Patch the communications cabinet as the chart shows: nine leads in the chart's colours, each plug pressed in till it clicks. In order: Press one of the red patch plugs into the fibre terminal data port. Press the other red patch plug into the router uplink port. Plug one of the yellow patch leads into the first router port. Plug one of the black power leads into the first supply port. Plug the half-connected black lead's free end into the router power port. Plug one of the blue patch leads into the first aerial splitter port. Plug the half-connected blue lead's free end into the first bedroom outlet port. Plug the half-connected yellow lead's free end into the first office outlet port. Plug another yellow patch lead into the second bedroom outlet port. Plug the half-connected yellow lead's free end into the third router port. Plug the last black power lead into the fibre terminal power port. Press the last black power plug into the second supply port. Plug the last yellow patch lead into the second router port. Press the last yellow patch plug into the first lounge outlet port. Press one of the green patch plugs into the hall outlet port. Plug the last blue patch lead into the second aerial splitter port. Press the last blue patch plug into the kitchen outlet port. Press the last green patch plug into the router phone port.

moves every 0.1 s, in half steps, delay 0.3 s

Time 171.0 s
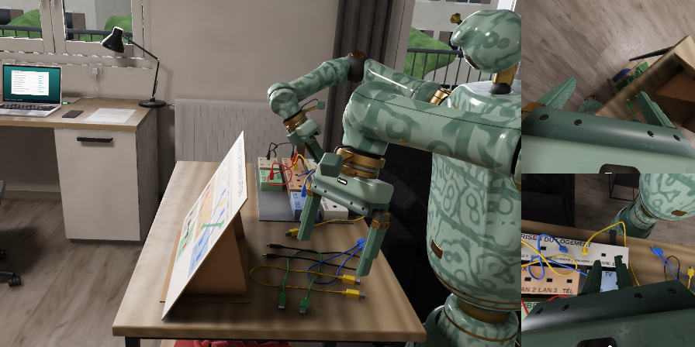C520 R550605559557581486534461414024e576540607 L531582401479597484439500579110e600533366

R494500393434484528500e498522504
R492490387433490530500e498522504
R489478387433496532500e501524507
R482466388434504534500e502522506
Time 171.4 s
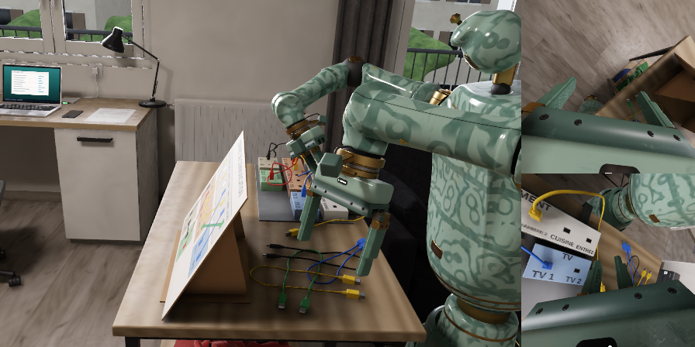C520 R549608538548577458555437446024e575544607 L530582401479597484439500579110e600533366

R476456394435512533500e502522506
R471450403440520534500e501524504
R462448417447528533500e502530506
R452446433453534531500e504528507
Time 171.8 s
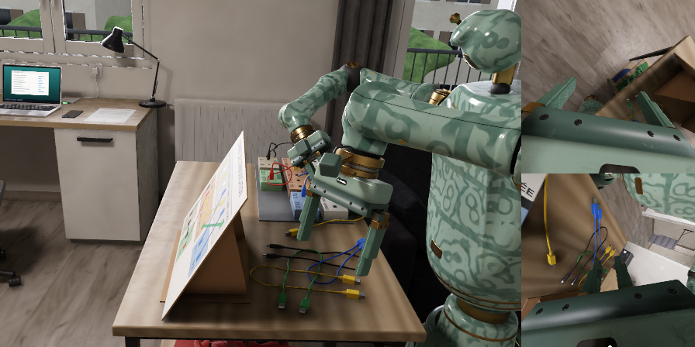C520 R546601513530558424572434478024e574548607 L531582401479597484439500579110e600533366

R448452450461540529500e505530509
R444462467471544525500e504530505
R442474482480548520500e504528505
R445490498490548516500e504528505
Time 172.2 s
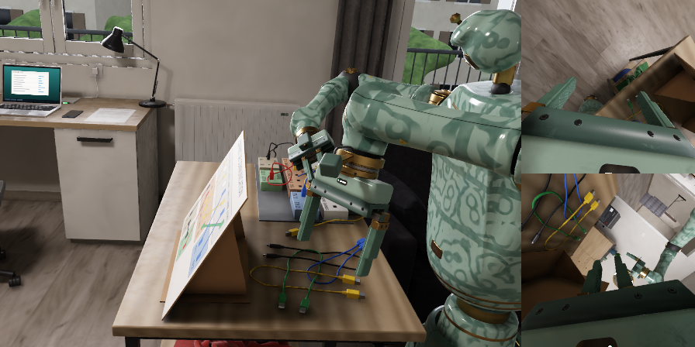C520 R536591497499532405582446481024e574554608 L530583400480597484439500579110e600533366

R451506511502546511500
R459520520511544506500e504528502
R468532528517542504500e504528502
R481544536524536500500e505524503
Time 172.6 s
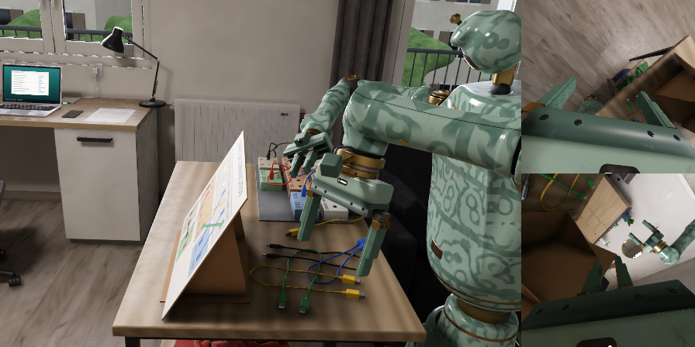C520 R524588496464523410578455457024e575559609 L530582401480597484439500579110e600533366

R490548540529530496500e507522505
R502552541533524495500e505518503
R512554540536520492500e503516500
R517550538535514491500e502516499
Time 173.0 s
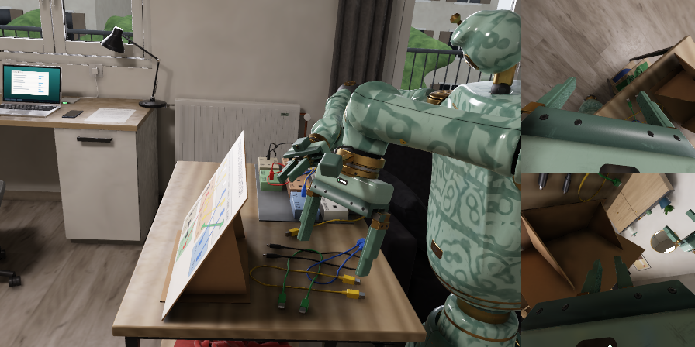C520 R519597503441536428563465431024e576564610 L530583401480597485439500579110e600533366

R523546536535508491500e502516499
R525542534532504491500e503510500
R528536532529502491500e503508500
R527530527526500493500e502510499
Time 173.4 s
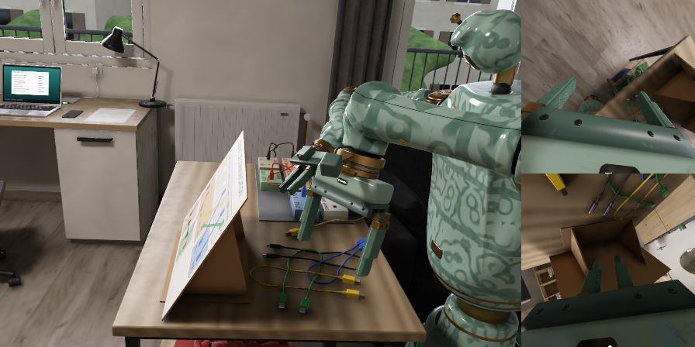C520 R522608511437557447553482417024e577568610 L530583400480597485439500579110e600533366

R523524523522500494500e500506500
R519518518519500494500e499504498
R515512514512498495500e500502497
R509506508507498496500e500502500
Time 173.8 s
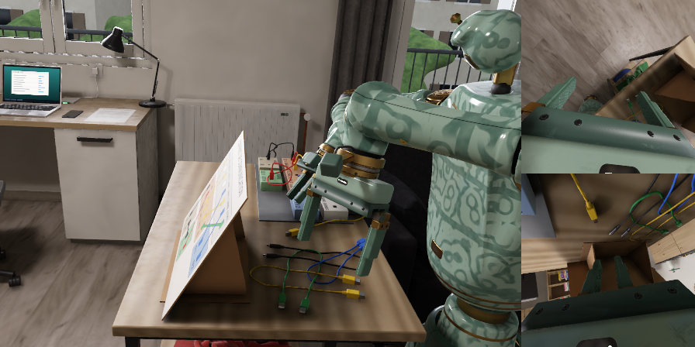C520 R528615518440569460552496415024e578569610 L530583401479597484439500579110e600533366

Re499502498
hold
hold
R503522500500500500532
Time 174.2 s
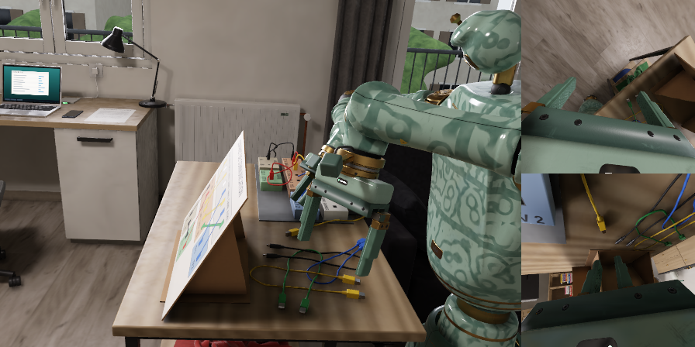C520 R529617520442573464553500415024e578570610 L530582401479597484439500579110e600533366

R503544500
R500546500
R500538500
R503522500
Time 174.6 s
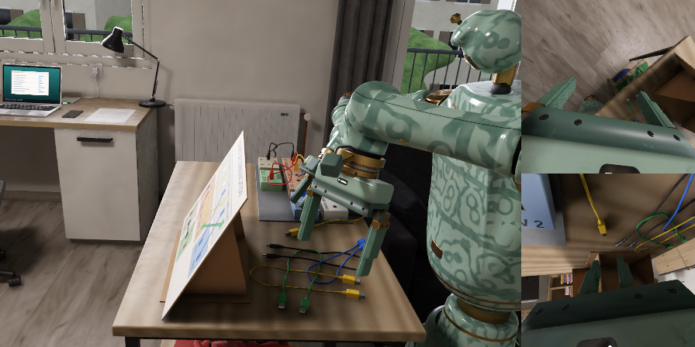C520 R530622520443573464553500415056e578573610 L531582401479597485439500579110e600533366

hold
hold
hold
R499516498501502502468
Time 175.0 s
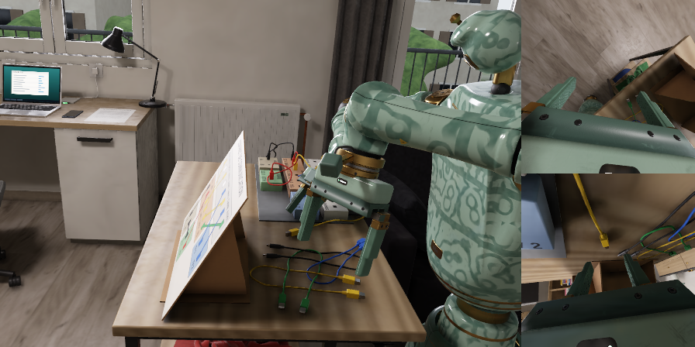C520 R530627520443573464553500415056e579576609 L531582401479597484439500579110e600533366

R496534495
R497540497
R500536500
R501528502
R503522500
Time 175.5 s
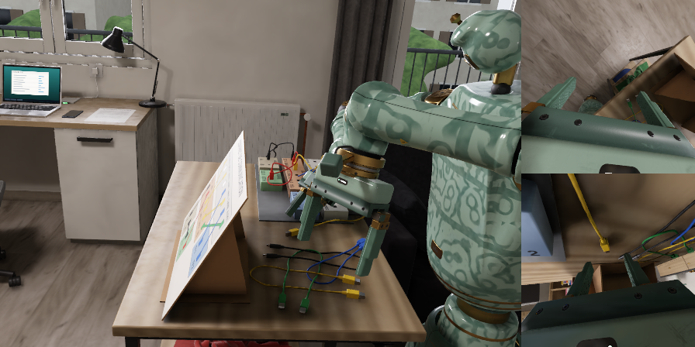C520 R529632519442573465553501415056e578579608 L530582400479597484439500579110e600533366

R500514500
R500506500
hold
hold
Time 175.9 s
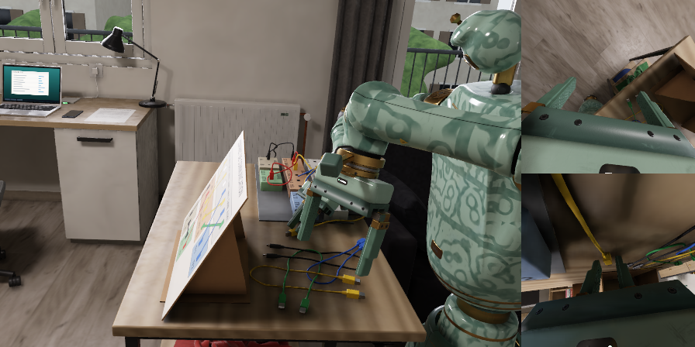C520 R529638519442573465553501415024e579582607 L531582401479597484439500579110e600533366

R500498500499500498476
hold
hold
R503500500
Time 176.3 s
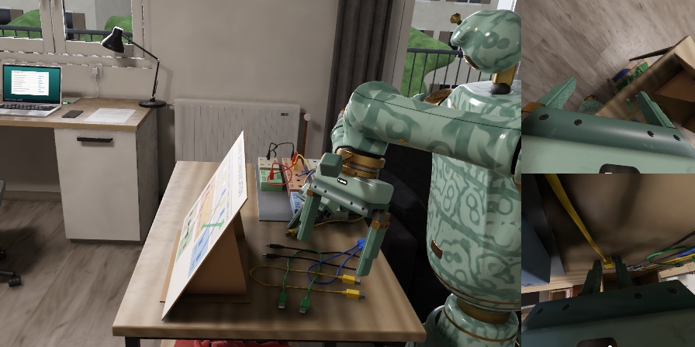C520 R529639519442573464553501415024e579582607 L531582401479597484439500579110e600533366

hold
hold
hold
R503478500503496497500
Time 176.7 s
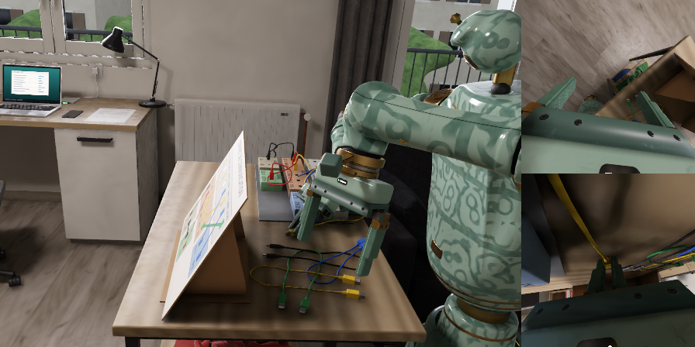C520 R529639519442573464553500415012e579582607 L530582401479597484439500579110e600533366

R506456500506492492500
R505444503511486485500
R508442506516482478500
R510442515519480476500
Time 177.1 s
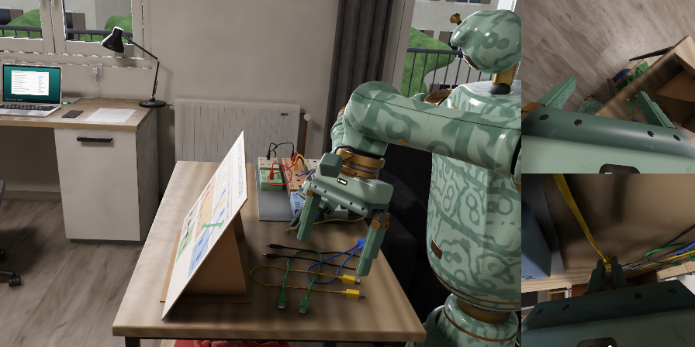C520 R530634519445576464555500416012e578578608 L530582401479597484439500579110e600533366

R511444525521478476500
R510450536521478476500
R511454546521478476500
R511460555524478476500
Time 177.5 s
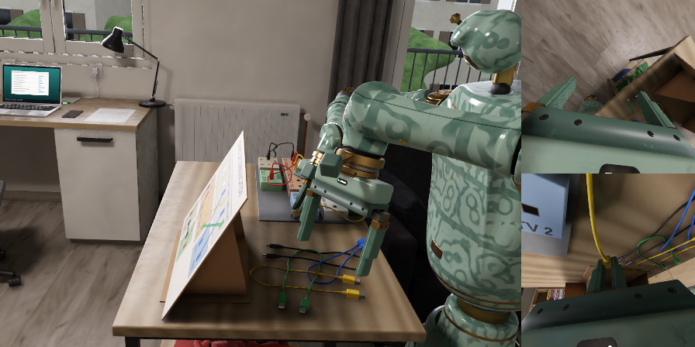C520 R532622523464588469567501425012e575564608 L530582400479597484439500579110e600533366

R510466560526478478500
R512472562525480480500
R511474565527480482500
R511476567527478482500
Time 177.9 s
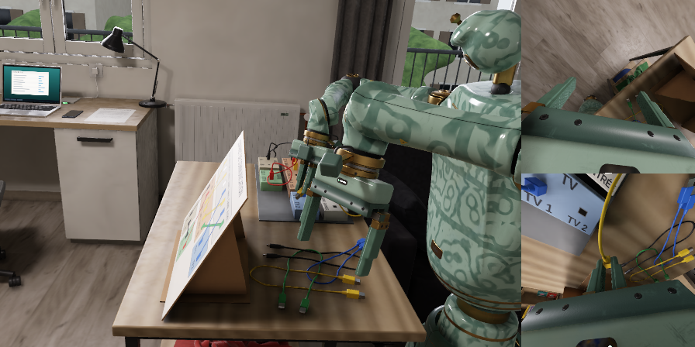C520 R534613534484597480578500437012e576555610 L530582401479597484439500579110e600533366

R510480569527478482500e502468496
R509484571531480484500
R508486573531480486500
R508490573531478486500
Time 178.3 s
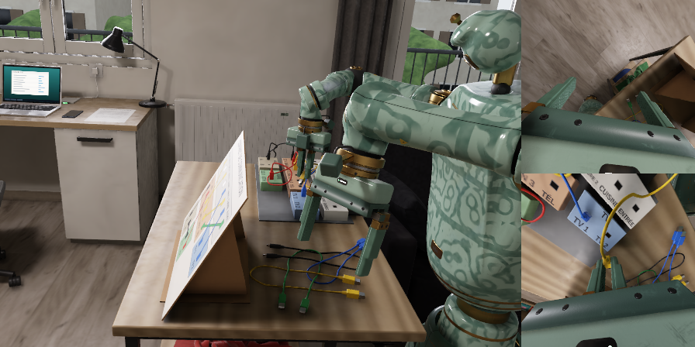C520 R536608549499600498587500451012e577549610 L530582401479597484439500579110e600533366

R506492574531480486500
R506494574530480489500
R506496574532478491500
R506498574532480491500
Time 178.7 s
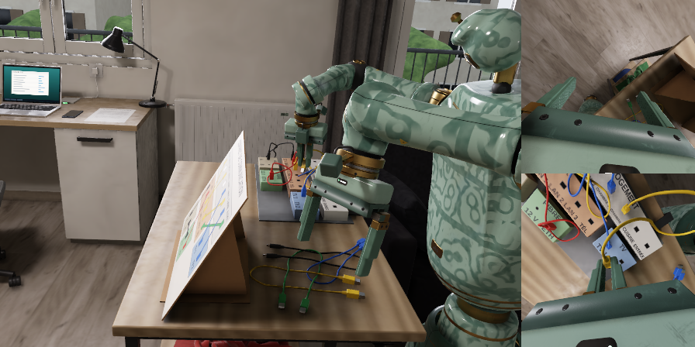C520 R538605565508598521594500465012e578546610 L530583401480597484439500579110e600533366

R504498574533480492500
R505500573533478495500
R505506570533478495500
R502524560531480496500
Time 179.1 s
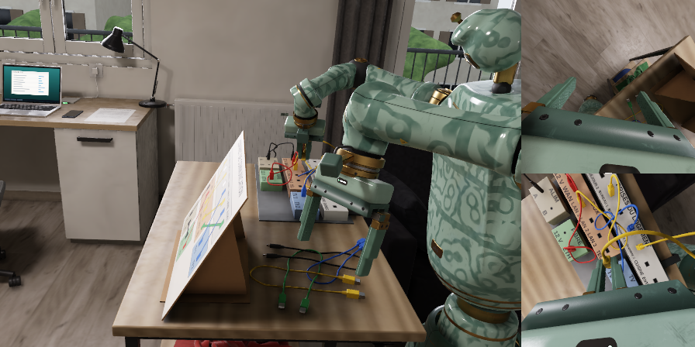C520 R539605579509591541597500478012e580545611 L530582401479597485439500579110e600533366

R500542545533480498500
R500552527528482499500
R498556513523484501500
R500550506514490501500
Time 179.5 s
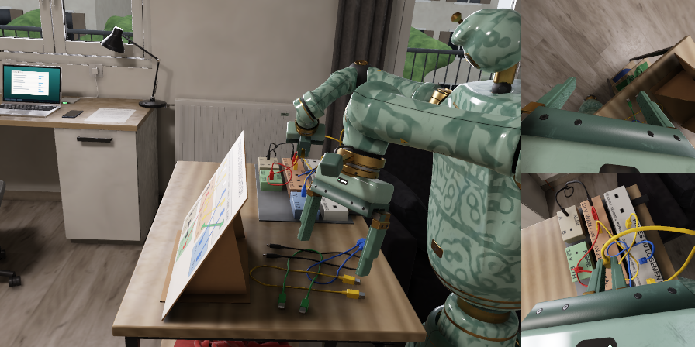C520 R539610594503576565600500496012e581548613 L531582401479597484439500579110e600533366

R501540502
R502522499
R502506499
hold
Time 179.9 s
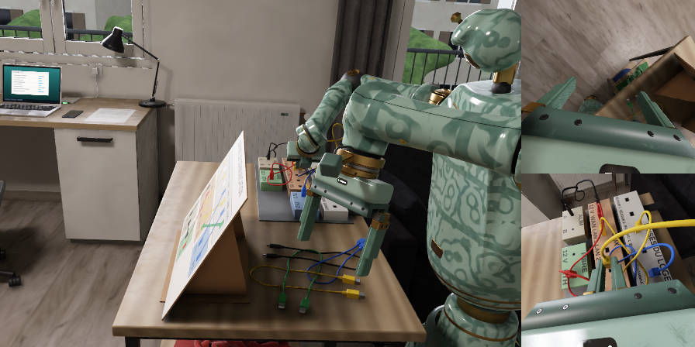C520 R539621596498568573600500503012e578555611 L530582401479597484439500579110e600533366

hold
hold
hold
hold
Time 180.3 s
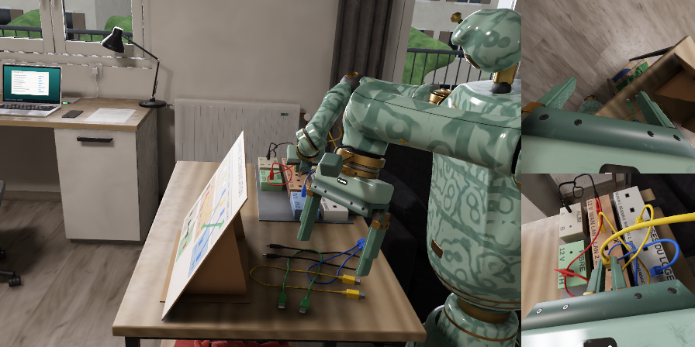C520 R539622595498568573600500503012e578555611 L531582401479597484439500579110e600533366

R498508501503500500500
R496514501506500500500
R497512500
R499508498
R502508499
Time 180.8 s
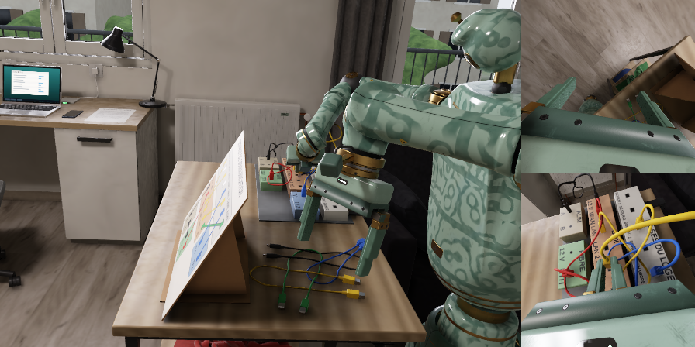C520 R539623596498567574600500503012e576556610 L531582401479597484439500579110e600533366

R503510500
R501512502
R501510502
R500508503
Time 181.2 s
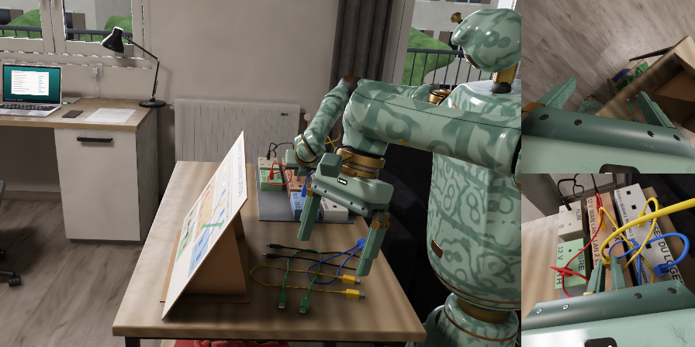C520 R538625595497566575600500503012e576558609 L531582401479597484439500579110e600533366

hold
hold
R500512503
R500520503
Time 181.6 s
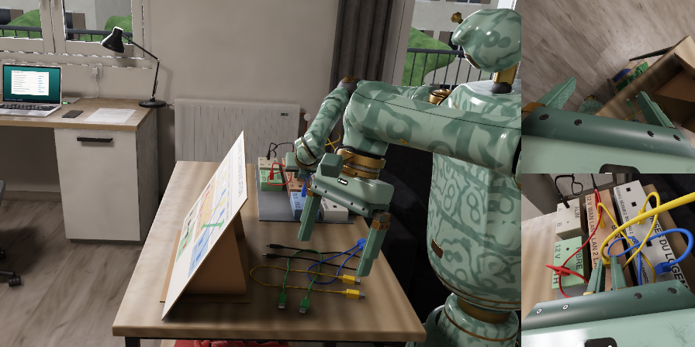C520 R538627595498566575600500503012e576558609 L531582400479597485439500579110e600533366

R500524506
R500520506
R500518506
hold
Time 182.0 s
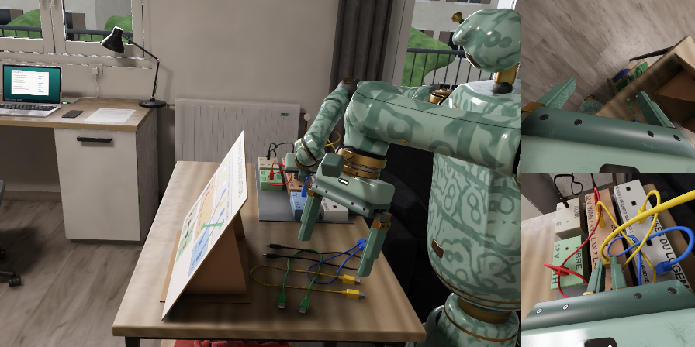C520 R538628595497566575600500503012e575559609 L531582400479597485439500579110e600533366

R498512504
R500506503
R500500500
R499496498
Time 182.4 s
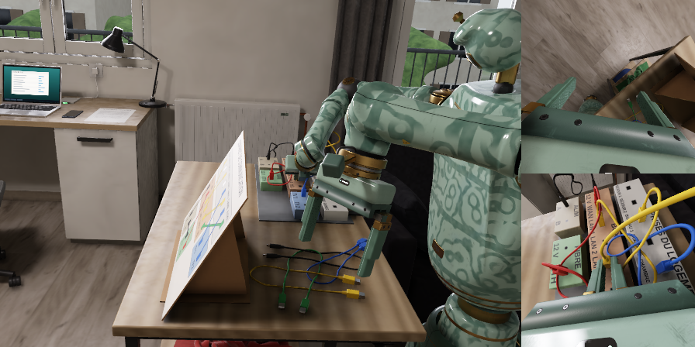C520 R538628595497565576600500503012e575560608 L531582400479597485439499579110e600533366

R499494498
hold
hold
R500496497
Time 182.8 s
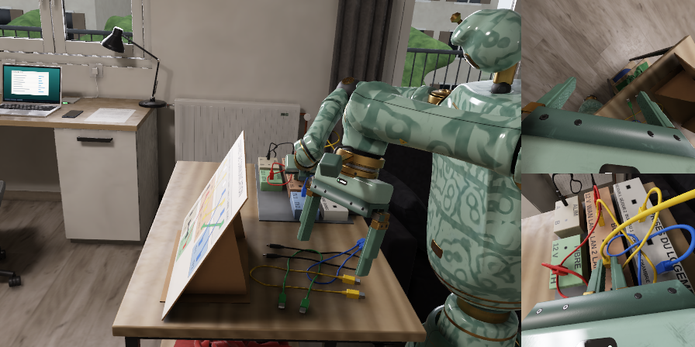C520 R538628595498567575600500503012e575559609 L530582401479597484439500579110e600533366

R500498497501500502512
hold
hold
hold
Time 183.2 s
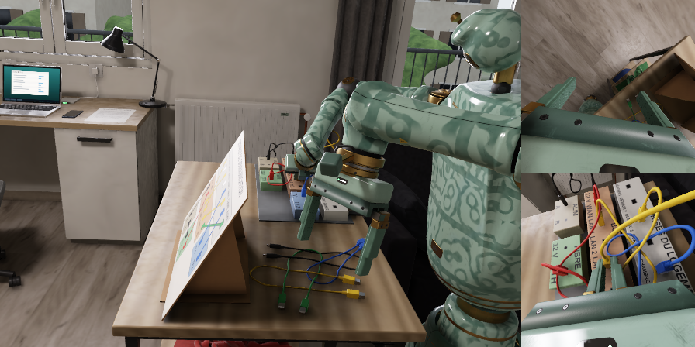C520 R538628595498567574600500503024e575559609 L530582401479597484439500579110e600533366

R502498499
R501480486
R503458473
R502436469
R502420472496500498508
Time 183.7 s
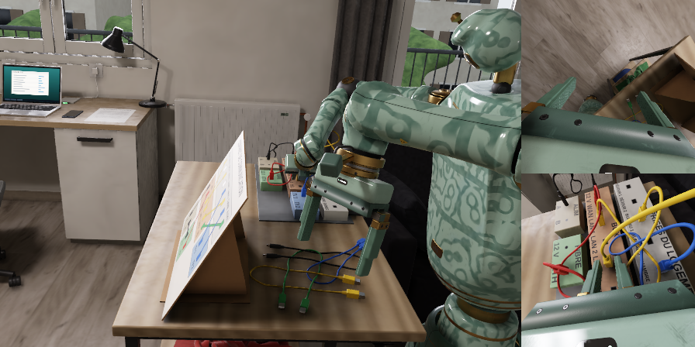C520 R538627595498567575600500503024e574558608 L530582401479597484439500579110e600533366

R501422477483502499500
R501432480472504498514
R500448476465506499500
R497460466463508500507
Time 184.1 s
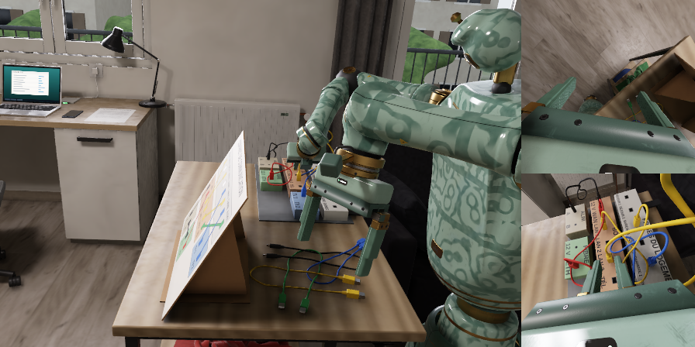C520 R538612588497569572600500503032e575547608 L530582400480597484439500579110e600533366

R495474454465508499500
R492488446465508499508
R491498441464510502500
R491506441464512502500
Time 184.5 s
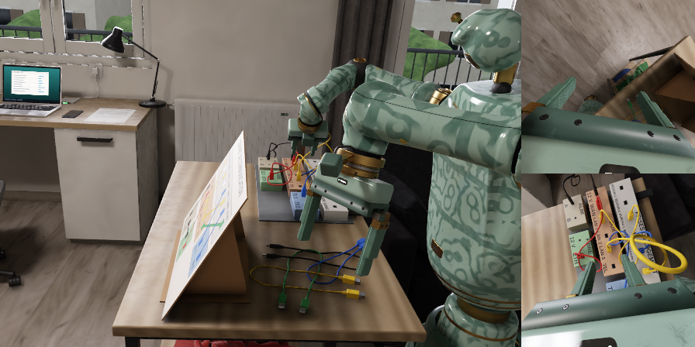C520 R538602581500586551600500498047e580544611 L531582401479597484439500579110e600533366

R491510441464512505500
R488512441464512505500
R490512440464514505500e498516501
R490512440467516505500e500514503
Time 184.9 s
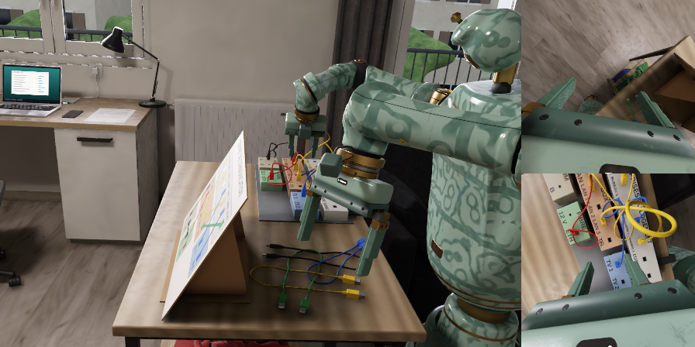C520 R536602568503596527600500490055e579547611 L531582401479597484439500579110e600533366

R490510443468518506500e501520504
R488510441468520509500e502522506
R487510442468520509500e504518505
R487508442470522511500e505522506
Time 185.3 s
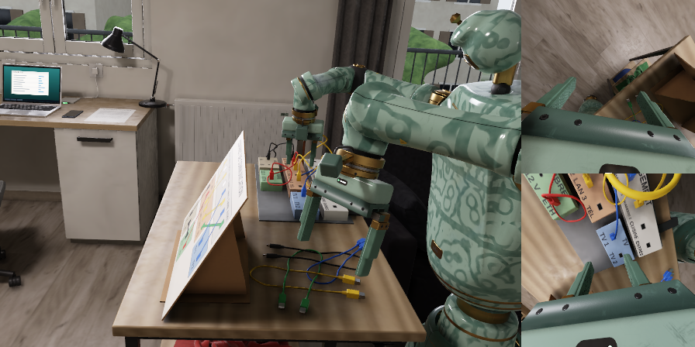C520 R533605555501600501598500479055e578551611 L530582400479597485439500579110e600533366

R488508441471524512500e503522503
R487512442472524511500
R484508445474524512500
R487508445476526513500
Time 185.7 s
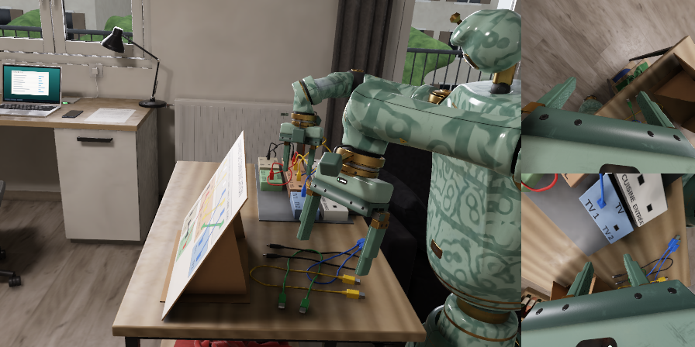C520 R530607542491597479593500464055e578555612 L531582401479597484439500579110e600533366

R487508445478528514500
R485508447479530513500
R485508447481530514500
R484510448483532514500
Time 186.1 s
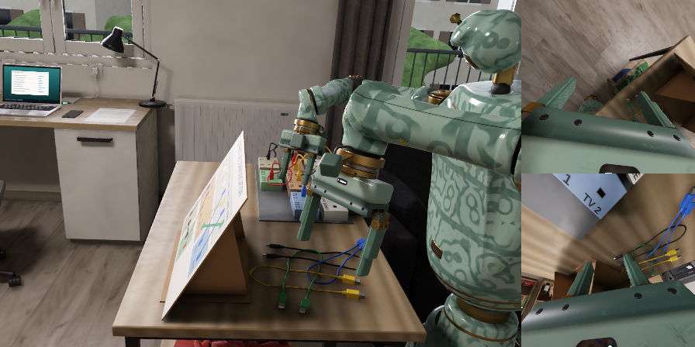C520 R527609530477591465585500447055e577559611 L531582401479597484439500579110e600533366

R485510449486532515500
R486510451488532513500
R486510451489534512500
R486510451492534512500
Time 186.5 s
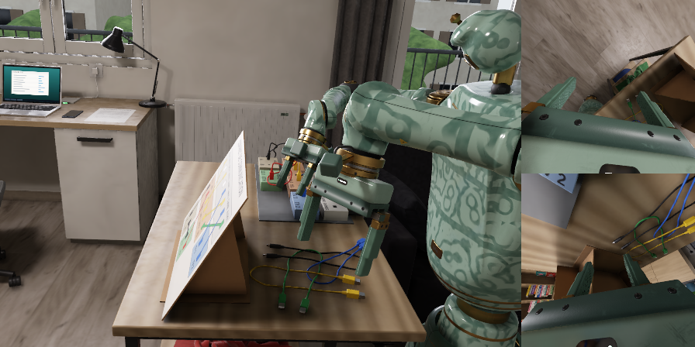C520 R523610518459582460570500428055e572564606 L531582401479597484439500579110e600533366

R485508452493536514500
R486508454493536514500
R487510455495536512500
R487514455497536508500
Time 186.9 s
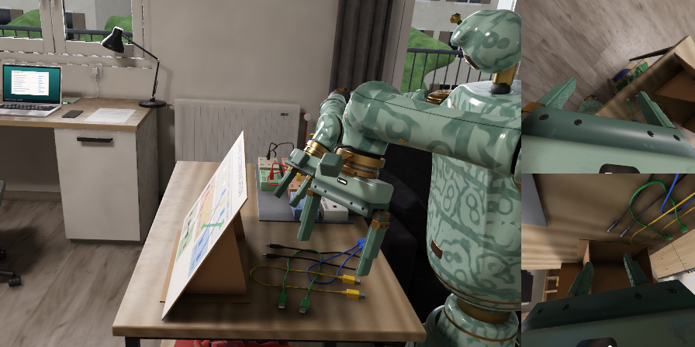C520 R519613507442575468549500413055e564569594 L530582401479597484439500579110e600533366

R487516458498536507500
R490524461499538508500
R492534467499538508500
R493540474501534507500
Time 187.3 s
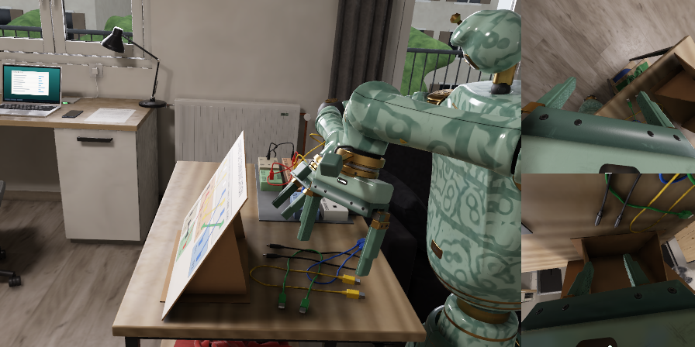C520 R516615497430569483524500403055e556574577 L530582401479597484439500579110e600533366

R495544486501526504500
R500540494501516502500
R502524499500508500500
hold
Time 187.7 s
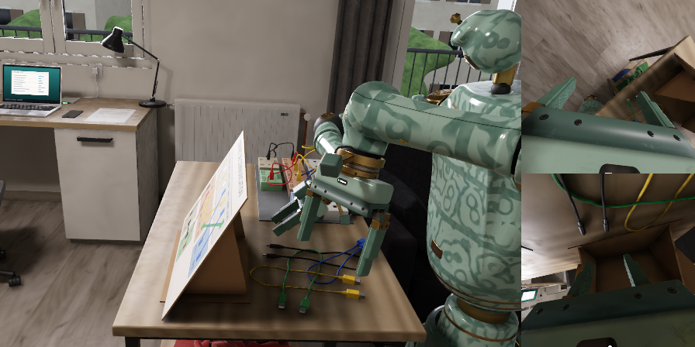C520 R514623490424565502497500400055e555582561 L530582400479597484439500579110e600533366

hold
hold
hold
hold
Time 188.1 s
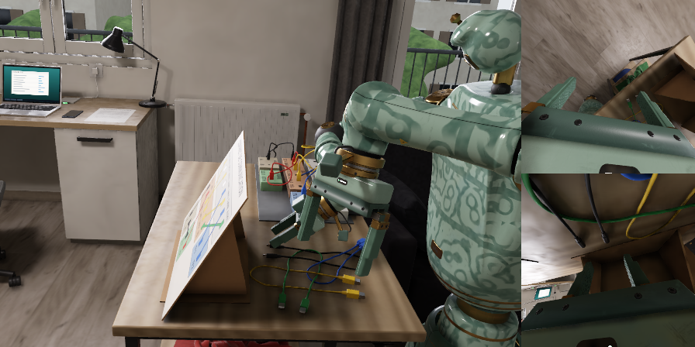C520 R514627490424564506492500400055e555584559 L530582400479597484439500579110e600533366

hold
R499518496500498500465
R498536494500496500500
R499538496500496500500
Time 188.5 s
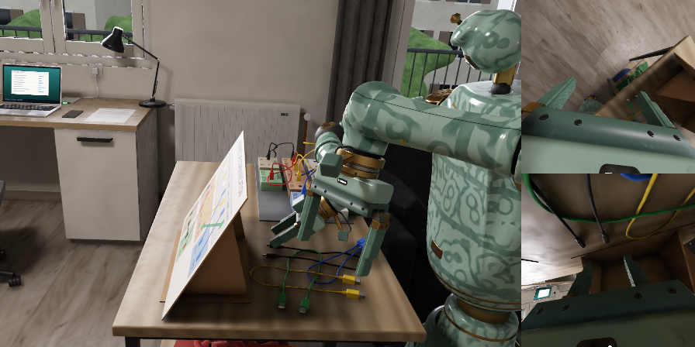C520 R514627490424564506492500400055e555584559 L530582400479597485439500579110e600533366

R502536499
R502528499
R502522499
R503514500
